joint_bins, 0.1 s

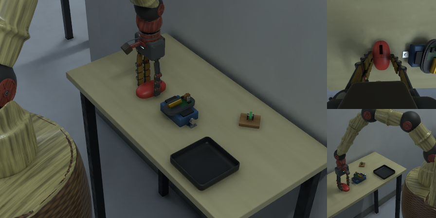R joints -5 43 30 75 0 31 25, 666 56 27, 0 0 -100, -34 -94 0, 57. Torso joints 337. Camera -457 -736 1063, 64 42 -64, 55 -83 0

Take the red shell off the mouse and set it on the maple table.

128 128 128 128 128 128 128 138 128
